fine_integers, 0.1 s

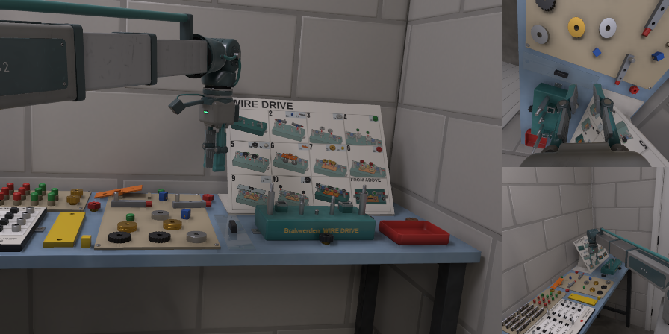R 667 -450 129, -1 0 -100, 93 38 -1, 27. Base. Camera -416 -306 331, 96 -20 -19, -19 -98 6
66670,-44953,12852,-17498,-26039,49,2725,0,0,0

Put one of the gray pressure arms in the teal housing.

72429,-41524,10611,-19451,-24667,62,2725,-2,2,0
